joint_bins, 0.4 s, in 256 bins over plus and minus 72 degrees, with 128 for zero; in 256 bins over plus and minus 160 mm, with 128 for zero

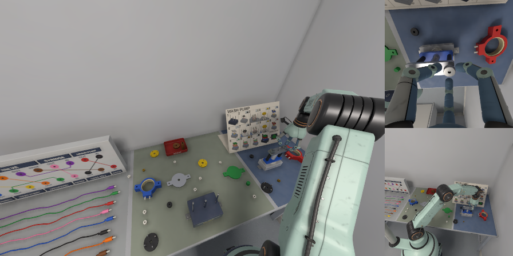R joints 53 39 74 6 64 70, 353 -475 160, -1 1 -100, -58 -82 0, 32, tips 0 -24 147, 21 11 146, -21 13 147. Torso joints 289. Base. Camera 53 183 700, 73 -24 -64, -32 -95 0

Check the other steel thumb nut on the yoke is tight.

125 117 137 127 129 98 68 128 128 128 128 128 128 128 128 128 128 128 128 128
